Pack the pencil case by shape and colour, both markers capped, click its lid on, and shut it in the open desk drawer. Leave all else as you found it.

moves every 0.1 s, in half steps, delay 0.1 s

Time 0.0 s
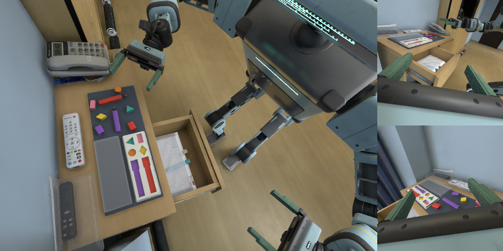C562 R473612345462507408407495537110e506608472 L567624259427507568568501573110e672642257

hold
R500494500 L500494500
R502480501e499472502 L500480500e503478497
R502462501e499452502 L500464500e505458497
R500450500499500502500e499446502 L502452501499500502500e504450495
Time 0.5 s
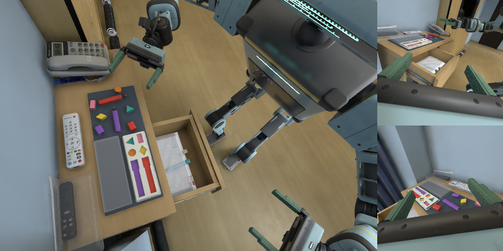C562 R473609345462507408407495537110e505605472 L567621259427507568568501573110e673640257

R500452500e500450500 L500452500e503454497
R499456502e500452500 L500454500e500454497
R499460502e500456500 L500458500e501456498
R500462500e500462500 L500462500e501460498
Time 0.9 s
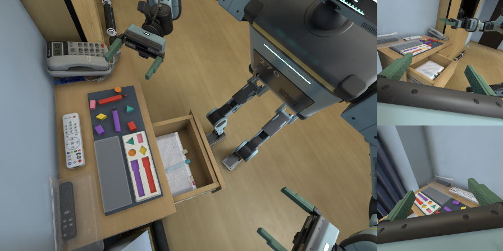C562 R473598345462506408407495537110e505593472 L568610259427507568568502573110e673629256

R498466499e501466498 L498466499e500464500
R498472499e501468498 L498472499e500464503
R500484500501500498500e501474498 L500486500501500498500e502472504
R500498500e500488500
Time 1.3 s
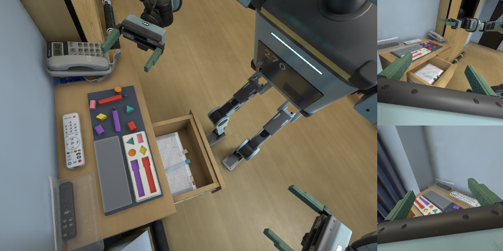C562 R473591345463506407407495537110e505585472 L567603259427507568568502573110e673620256

hold
hold
hold
hold
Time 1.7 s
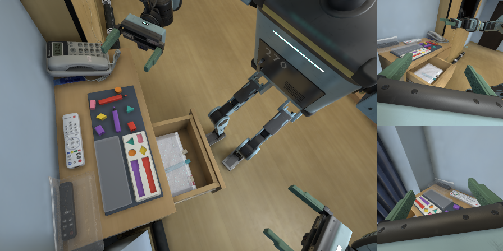C562 R473592345463507408407495537110e505584472 L567604259427507568568501573110e674619256

hold
L498500499497500500500
L495502496494498500500
L494506495494496500500
L491508495492494501500
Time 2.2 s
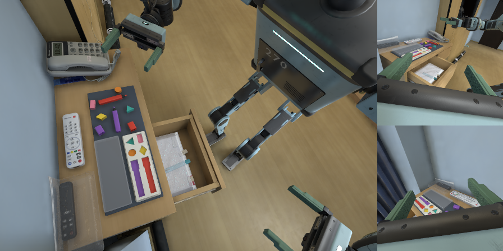C562 R473591345463507408407495537110e505584472 L567604259426509567567503574110e673619256

L488510492487494500500
L484512489484492500500
L482514484482490503500
L480514483479490503500
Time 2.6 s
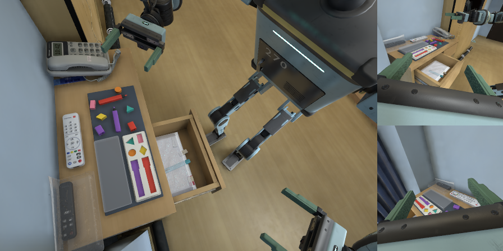C562 R473591345463507408407495537110e505584472 L564606257423514562564510577110e673618255

L477514480476488503500
L477514478473486503500
L478514473469486505500
L476512469466486505500
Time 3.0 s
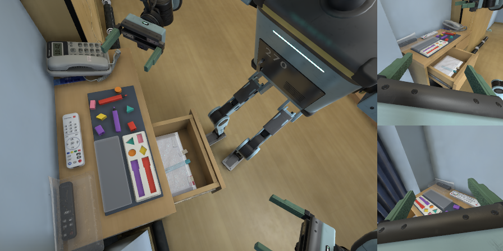C562 R473591345463507408407495537110e505584472 L559609253417522552556525579110e672618255

L473510467464484506500
L473506464459484507500
L476500461455484509500
L475494458454484511500
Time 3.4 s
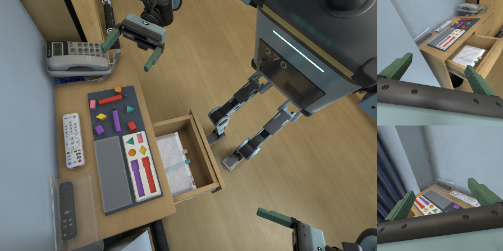C562 R473591345463507408407495537110e505584472 L554611245411530535546550574110e671616253

L474488457451486511500
L475482455447486513500
L477474456446486514500
L479466461442486516500e495492493
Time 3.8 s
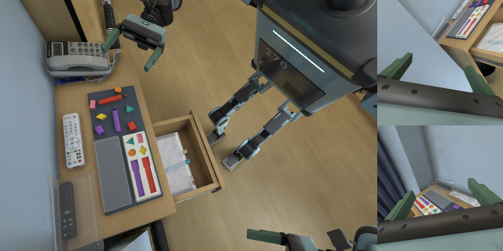C562 R473591345462507408407495537110e505584472 L548609236406531513533578553110e669615252

L480458465439488516500e497488492
L484446470438490518500e494490492
L485440477435490518500e494492492
L487434484431492520500e494490492
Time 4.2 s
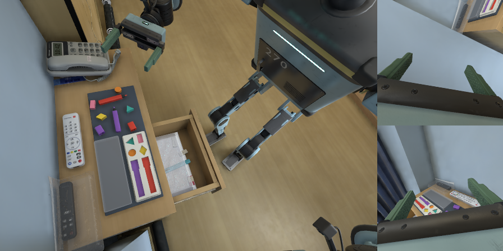C562 R473591345463507408407495537110e505584472 L544600228402520492518597514110e668613250

L488428495429494521500e494490492
L490424505428494523500e494492492
L493424518426496521500e494492492
L497422531424498521500e494490492
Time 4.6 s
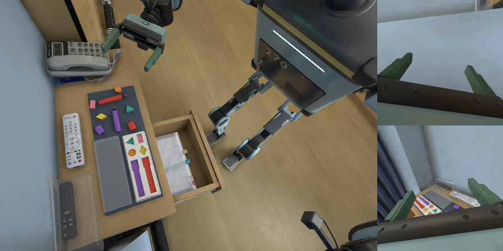C562 R473591345463507408407495537110e505584472 L541584227402496483503592461110e667611248

L499424544424500521500e494490492
L502430557424500521500e492490493
L504438566421502522500
L505448578419504520500
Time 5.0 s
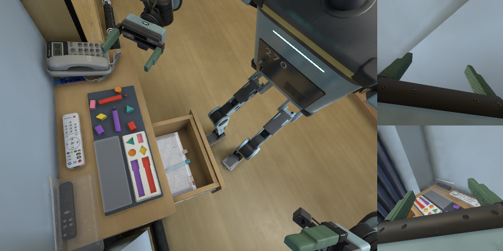C562 R473591345463507408407495537110e505584472 L541567236404472492491555417110e665609246

L508458586419506520500
L510470590419506520500
L513484593421508519500e495492493
L514498594421510519500
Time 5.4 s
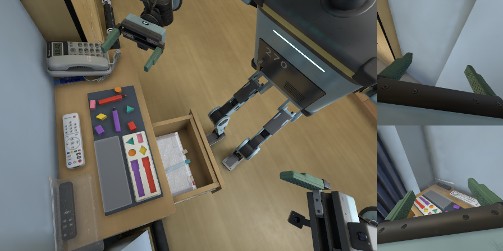C562 R473591345463507408407495537110e505584472 L542558255410460518484493402110e664606244

L514514594419510518500
L515526587420510516500e497486492
L516538580422510515500e497490495
L515550571423510513500e497490495
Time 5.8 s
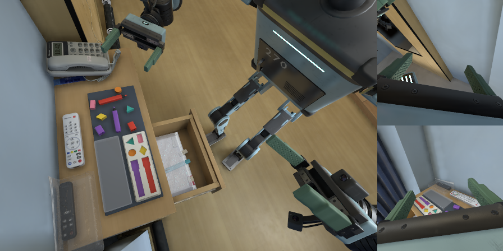C562 R473591345463507408407495537110e505584472 L546560275418468547482436425110e663604243

L515558563424510512500e497488495
L512566550426512510500e498488493
L513568537427512508500e495486493
L512572526430510508500e497488495
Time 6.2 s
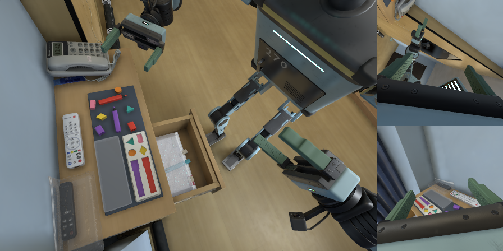C562 R473591345463507408407495537110e505584472 L549573289425494565486404475110e662601242

L511572515431510507500e497488495
L510572503434510504500e497488495
L509566492436508503500e498488496
L509564484439506503500e497490497
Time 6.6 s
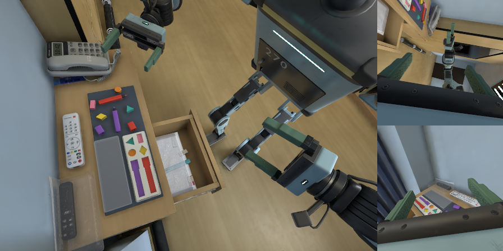C562 R473591345463507408407495537110e505584472 L551589292430526566491404528110e662599241

L508558475442506500500e498490496
L508554470445506500500e498490496
L506546466448504500500e498490496
L506540463449502498500e498492496
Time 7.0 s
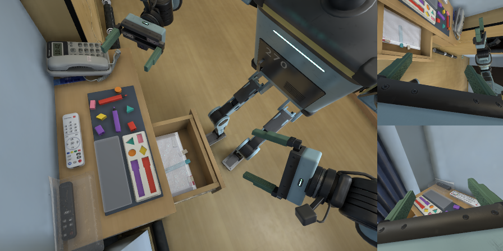C562 R473591345463507408407495537110e505584472 L553602287432552552495426567110e662597240

L505534460452502498500
L504528459457502498500
L504522459460502497500
L505518460464500498500
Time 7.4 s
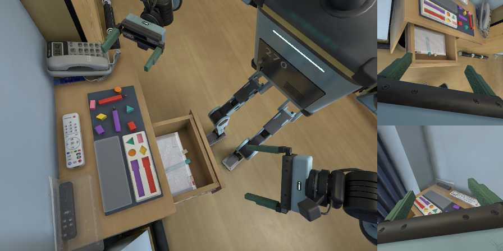C562 R473591345463507408407495537110e505584472 L554610279433568531496455589110e661595239

L504514461467500498500
L504510464470500498500
L505506467473500498500
L503504471476498498500
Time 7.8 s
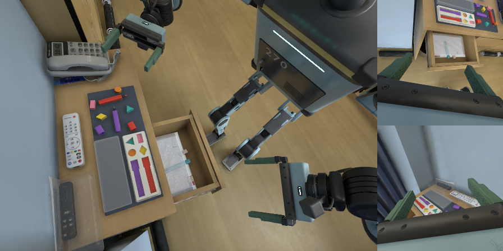C562 R473591345463507408407495537110e505584472 L555613270434574513496480598110e661593239

L502504476481498497500
L503502479486498498500
L502500483487500500500
L502500489490500499500
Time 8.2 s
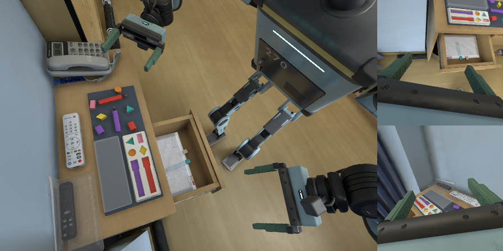C562 R473591345463507408407495537110e505584472 L556613264435576501495495600110e661592238

L501500493
L501500498497500500500
hold
L500500500
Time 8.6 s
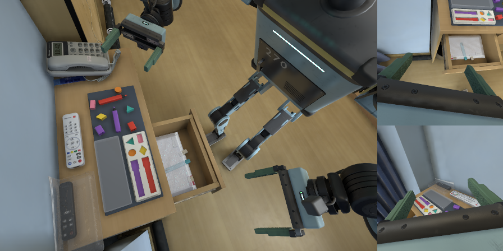C562 R473591345463507408407495537110e505584472 L556613263436576497495500600110e661592238

hold
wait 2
R504496498497498500500
R511490493496494499500
R520484489493490499500
